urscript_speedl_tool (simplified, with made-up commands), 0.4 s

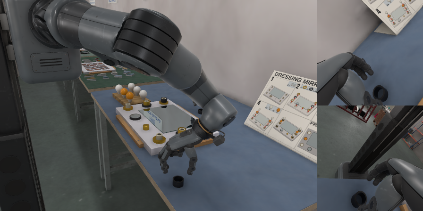R 63 448 620, -3 100 0, -98 -3 17, 57, tips 17 10 124, 27 83 125, 6 83 124, -13 40 66. L 235 446 1197, 4 100 0, -99 4 -15, 57, tips 17 -10 123, 27 -84 125, 6 -83 125, -13 -40 66. Base. Camera 507, 0 36 93, 100 -1 0

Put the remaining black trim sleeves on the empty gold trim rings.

right: speedl(in_tool([-0.003, -0.003, 0.046, 0.00, 0.00, 0.00]), a=5)
right: rq_move(136)
right: set_thumb([0.000, 0.016, 0.000])
right: set_index([0.000, -0.014, 0.000])
right: set_middle([0.000, -0.017, 0.000])
right: set_ring([0.000, 0.000, 0.000])
left: speedl(in_tool([-0.006, -0.002, 0.049, 0.00, 0.00, 0.00]), a=5)
left: rq_move(135)
left: set_thumb([0.000, -0.017, 0.000])
left: set_index([0.000, 0.015, 0.000])
left: set_middle([0.000, 0.017, 0.000])
left: set_ring([0.000, 0.000, 0.000])
set_base([0.000, 0.000, 0.000])
